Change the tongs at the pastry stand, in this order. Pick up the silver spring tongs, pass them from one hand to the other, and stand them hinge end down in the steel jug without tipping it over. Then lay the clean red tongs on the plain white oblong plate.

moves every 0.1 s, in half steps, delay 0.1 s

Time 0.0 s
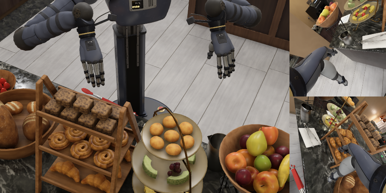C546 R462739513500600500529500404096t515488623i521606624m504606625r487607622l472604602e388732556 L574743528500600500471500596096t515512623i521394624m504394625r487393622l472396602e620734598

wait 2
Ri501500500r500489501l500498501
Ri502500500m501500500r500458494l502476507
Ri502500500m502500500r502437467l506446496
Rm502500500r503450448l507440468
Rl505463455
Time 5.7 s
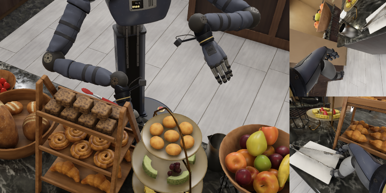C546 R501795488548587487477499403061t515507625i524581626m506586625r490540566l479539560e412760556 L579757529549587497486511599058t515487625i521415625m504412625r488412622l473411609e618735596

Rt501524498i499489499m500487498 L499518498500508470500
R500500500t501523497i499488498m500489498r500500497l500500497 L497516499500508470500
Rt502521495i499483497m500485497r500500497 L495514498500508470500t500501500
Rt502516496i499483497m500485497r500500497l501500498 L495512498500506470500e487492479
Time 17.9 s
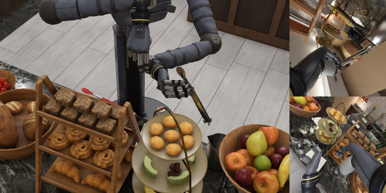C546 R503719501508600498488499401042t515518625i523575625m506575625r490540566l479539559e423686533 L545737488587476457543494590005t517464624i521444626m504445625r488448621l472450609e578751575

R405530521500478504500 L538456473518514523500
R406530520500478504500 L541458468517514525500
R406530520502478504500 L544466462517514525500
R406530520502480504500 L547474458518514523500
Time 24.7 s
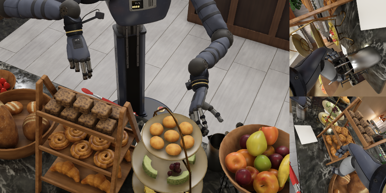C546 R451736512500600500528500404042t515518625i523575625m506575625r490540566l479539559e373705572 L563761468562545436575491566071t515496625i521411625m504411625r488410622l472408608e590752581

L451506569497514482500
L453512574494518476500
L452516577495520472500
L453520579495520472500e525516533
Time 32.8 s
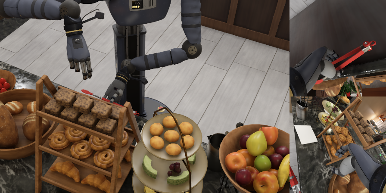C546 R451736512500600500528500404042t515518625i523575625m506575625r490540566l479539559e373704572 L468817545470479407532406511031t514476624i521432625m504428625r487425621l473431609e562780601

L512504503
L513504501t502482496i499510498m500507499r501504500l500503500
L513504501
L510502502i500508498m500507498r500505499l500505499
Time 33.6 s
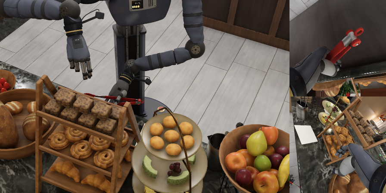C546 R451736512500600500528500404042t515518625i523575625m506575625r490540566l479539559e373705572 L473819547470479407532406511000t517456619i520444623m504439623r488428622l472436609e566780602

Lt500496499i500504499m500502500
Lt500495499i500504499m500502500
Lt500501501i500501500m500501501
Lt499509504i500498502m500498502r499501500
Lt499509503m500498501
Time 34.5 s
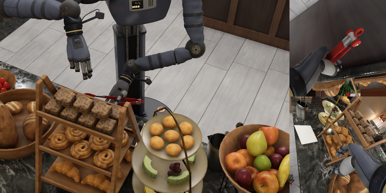C546 R451736512500600500528500404042t515518625i523575625m506575625r490540566l479539559e373705572 L473819547470479407532406511000t516458622i521446624m504442624r488429622l472437609e566780602

Lt501496499i500504499m500502500r500501500
Lt500505502i499500500m500498501
Lt500506502i499500500m500498501r499500500
Lt500504501m500499501r500501500
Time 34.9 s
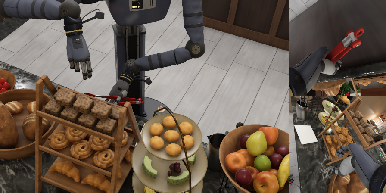C546 R451736512500600500528500404042t515518625i523575625m506575625r490540566l479539559e373705572 L473819547470479407532406511000t516456622i521446625m504445624r488429622l472438609e566780602

Lt500497499i500503499m500501500
Lt501488496i500507498m500504499r500502499l501501500
Lt502485494i500508497m500504498r500503499
Lt501489496m500503499
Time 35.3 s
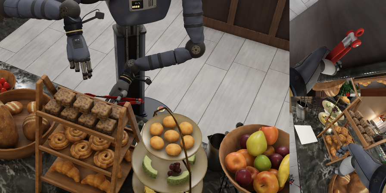C546 R451736512500600500528500404042t515518625i523575625m506575625r490540566l479539559e373705572 L473819547470479407532406511000t515457622i521447624m504445624r488429622l472438609e566780602

Lt501496498i500505498m500501500r500501500
L503500501t502489495i499508497m500502499r500502500l501501500
L505500502m500502499
L508500503
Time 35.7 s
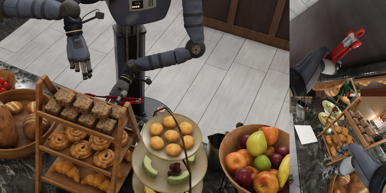C546 R451736512500600500528500404042t515518625i523575625m506575625r490540566l479539559e373705572 L473819547470479407532406511000t515455621i521447625m504447623r488430622l472438609e566780602

L511500506r500503499l501501500
L516500506
L519500509l501502500
L522500510
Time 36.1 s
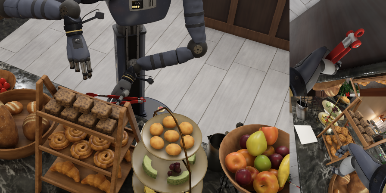C546 R451736512500600500528500404042t515518625i523575625m506575625r490540566l479539559e373705572 L476819548470479407532406511000t515455621i521446625m504447623r488431621l472439609e569780603

L524500511
L524500511l501502499
L524500510
L524500510
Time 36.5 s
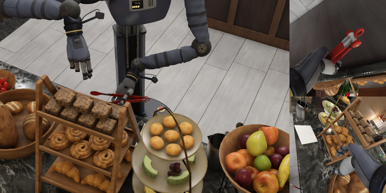C546 R451736512500600500528500404042t515518625i523575625m506575625r490540566l479539559e373705572 L481819550470479407532406511000t515454621i521446625m504447623r488431621l472441609e573780605

L522500510l501500500
L519502509
L517500508
L510500504
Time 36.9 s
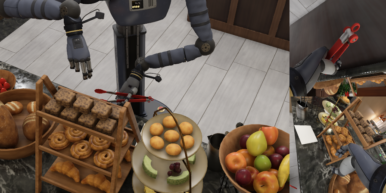C546 R451736512500600500528500404042t515518625i523575625m506575625r490540566l479539559e373705572 L485819552470479407532406511000t515454621i521446625m504447623r488432621l472442609e578779607

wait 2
Rt500499500i500502500 L500500500
Rt500494501i500509502m500504501r500500503l500500501
Rt500483501i499517502m500514502r499499521l501497511
Rt500476499i498525499m499523501r497523549l499507536 Lt502490496i500508497
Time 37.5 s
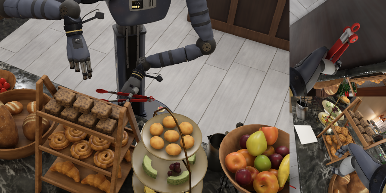C546 R451736512500600500528500404050t515515625i523581627m506578626r490540568l479539560e373705572 L486819553470479407532406511000t515454621i521446625m504447623r488432621l472442609e579779607

Rt500477498i498518498m498523500r496550551l495538547
Ri499512497m498517498r498564530l491565529 Lt502491495
Rr500544506l494555506
Rt500498499r501520498l499523495 Li499507497
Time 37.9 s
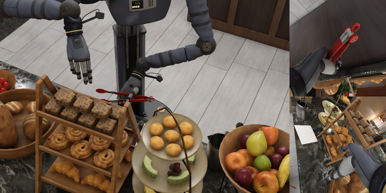C546 R451736512500600500528500404096t515490624i522603625m504603626r487585624l474575610e373705572 L486819553470479407532406511000t515454621i522446625m504447623r488432621l472442609e579779607

Rt500499500r500507498l500509495
Lt501495497i499505498m500501500r500501500
Rt500506501i500499500m500497500r500498500l499498501 Lt500503501i500501500m500499501r499500500l500499500
Rt500517501i500491500m500489500r500489500l500489505 L500498500t500507502i500498501m500498501r499499500
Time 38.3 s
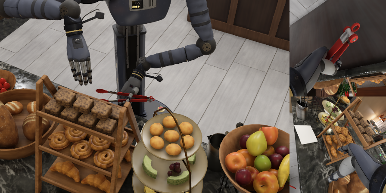C546 R451736512500600500528500404096t515488623i521603625m504606625r487606621l473600604e373705572 L486819553470479407532406511000t515455620i521447624m504447623r488432621l472442609e579779607

Ri500491500m500488500r500487500l500488504 L503494501m500498501
Rt500513500i500492499m500488500r500488500l500488502 L506490499t500501500i500501500l501499501
Rt500514500i500492499m500488500r500488500l500489500 L508486499499502498500t501492497i500505498m500502499r500501500
Rt500515500i500490499m500488500r500488500 L511482500t502484494i499509496m500504498l501500500
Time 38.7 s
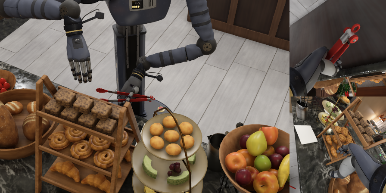C546 R451736512500600500528500404073t515505624i521592626m504594625r487593621l473586610e373705572 L487818553470479407532406511000t515461622i522445625m504446625r487430621l472441609e580779607

Rt500513500i500488500m500488500r500488500l500491499 L513478501499502498500r500502500l501501500
Rt500510500i500487500m500488500r500488500l500496500 L516474497499502498500t501495499i499504499m500501500
Rt500508500i500488500m500488500r500488500l500495500 L518470497498502496500t500505502i500500501m500498501r500501500l501500500
Rt500501500i500490500m500489500r500495500l500496500 L521466498498504496500t500506502i500499500
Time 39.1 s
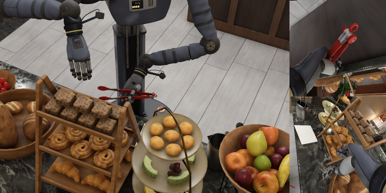C546 R451736512500600500528500404042t515521624i521578625m504578625r487578622l473574609e373705572 L489814552468479408531405511000t515454620i521446625m504447624r487431621l472441609e584777606

Rt500502500i500495500m500495500r500495500l500496500 L522462500498504496500
Rt500501500i499500500m500500499r500497500 L523460499498504496500t501497499i500503499m500501500r500501500
Rt501509498i500497499m500499499r500497500 L523462497t502489496i499507498m500503499r500502500
Rt500499500i500499500m500500501 L523462492498502496500t502485495i499508497r500503499l501501500
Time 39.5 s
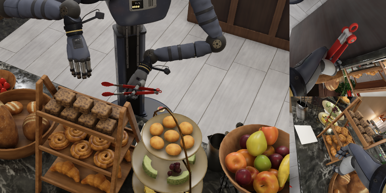C546 R451736512500600500528500404030t515525624i521569625m504569625r487569622l472570609e373705572 L494806552465479409528405511000t515459622i521446625m504446625r487431622l472441609e591773604

Rt500507498i500495499m500498500 L526462489500504496500t502489496
Rt499498501i500500501m500499501 L527464486500504496500t501500500i500502499m500499500r500501500
Rt500504500i500499500m500499500 L528464484498502496500t500506502i500499501m500498501e530468485
Rt500497501i500502500 L527464482497502499500e530466483
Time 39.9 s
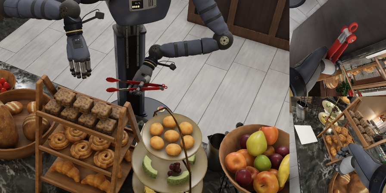C546 R451736512500600500528500404022t515530623i521566625m504568625r487568622l472570609e373705572 L499798550462480410525404511000t515455621i521447625m504447624r487432621l472442609e597767602

Ri500501500 L528466479499504498500i500501500e531464487
L529466477498504496500t501496498i500504498m500501499r500502500e532462489
L530466474498502496500t502488495i499508496m500503498r500502499
Rt500499500 L532466473499502498500t502485494i499508496m500504498r500503499
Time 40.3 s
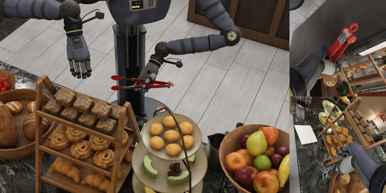C546 R451736512500600500528500404026t515527624i521567625m504568625r487568622l472570609e373705572 L506790545459479411523403512000t515458622i521448625m504446624r488432622l472442609e606757598

L530466474499504498500t501493498i500504499m500501500
L529466472498504496500t501503501i500499500m500498501r500501500
L529468470t501505501i500499500r500500501
L526472469499502498500r500501500
